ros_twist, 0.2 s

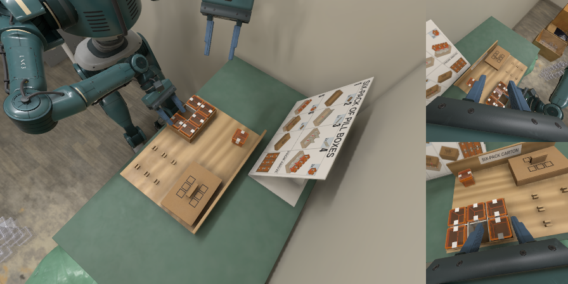R 448 -35 80, 69 12 -71, 17 -99 0, 60. L 539 54 375, 37 -52 -77, -81 -58 0, 48. Camera 807 -271 739, -26 35 -90, 70 71 8

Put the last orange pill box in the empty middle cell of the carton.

right_twist: {linear: {x: 0.144, y: 0.102, z: 0.068}, angular: {x: -0.07, y: 0.16, z: 0.08}}
right_gripper: {position: 0.065}
left_twist: {linear: {x: 0.000, y: 0.000, z: 0.000}, angular: {x: 0.00, y: 0.00, z: 0.00}}
left_gripper: {position: 0.048}
